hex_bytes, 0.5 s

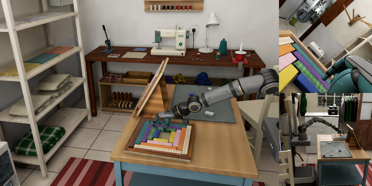R 77 649 1044, -32 94 9, -91 -33 25, 17, tips 13 19 105, 12 60 105, 6 37 62. Base. Camera 702, -1 40 92, 100 3 0

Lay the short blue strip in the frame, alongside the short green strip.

2BB6417048B36FC7B1C8A800800800800800800800800800800800800
